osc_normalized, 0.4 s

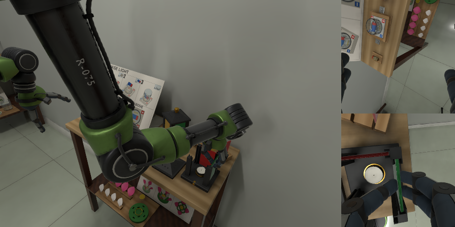R 487 -392 929, 14 -15 -98, -11 -99 14, 0, tips 0 -7 145, 12 9 146, -12 8 146. L 291 233 1028, 50 3 -86, -86 -6 -50, 126, tips 0 75 145, 12 -74 147, -12 -74 147. Camera -63 -474 1457, 76 39 -52, 48 -87 6

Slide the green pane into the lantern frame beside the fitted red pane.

[0.002, 0.000, 0.043, 0.000, 0.000, 0.000, 0.90, 0.000, -0.092, 0.029, 0.000, 0.084, 0.024, 0.000, 0.084, 0.026, 0.000, 0.000, 0.000, 0.000, 0.000, 0.000, -1.00, 0.000, 0.000, 0.000, 0.000, 0.000, 0.000, 0.000, 0.000, 0.000]
